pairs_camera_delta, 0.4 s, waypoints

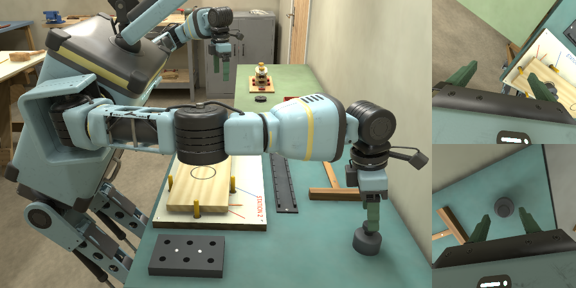R 322 146 748, 19 89 41, -22 44 -87, 62. L 20 -272 1387, 2 89 45, 28 43 -86, 110. Base. Camera 1406, -2 -89 -45

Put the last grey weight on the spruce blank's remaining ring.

R: position x=-1 y=+3 z=+3 rotation rx=-0.1 ry=+0.1 rz=-0.1 | L: position x=+0 y=+0 z=+0 | base forward=+0 left=+0 turn_left=+0.0
